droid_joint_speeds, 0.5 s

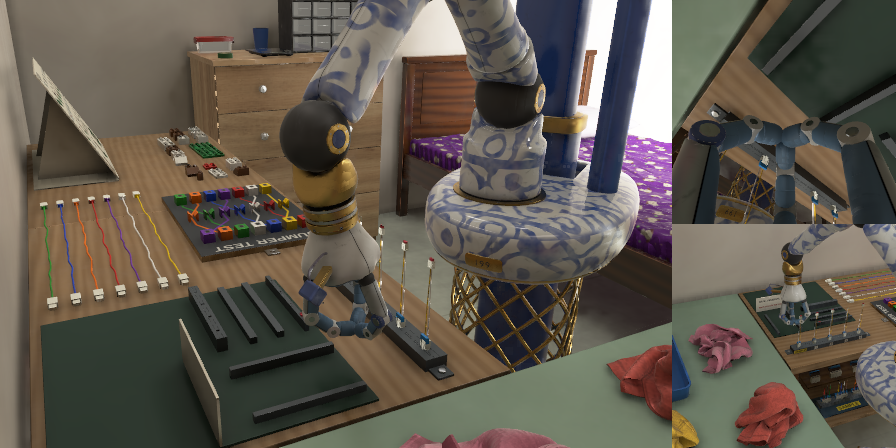R joints 3 43 -3 93 10 55 94, 521 -19 47, -17 12 -98, -29 -96 -7, 2, tips 0 -10 133, 5 3 132, -8 6 134. Torso joints 480. Camera 1073 298 430, -79 -50 -36, -54 84 1

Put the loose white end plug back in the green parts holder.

[-0.34, -0.02, -0.34, 0.05, -0.19, -0.11, 0.62, 1.00, 0.000, 0.000, 0.000, 0.000, 0.000, 0.000, 0.000, 0.000, 0.000, 0.000]
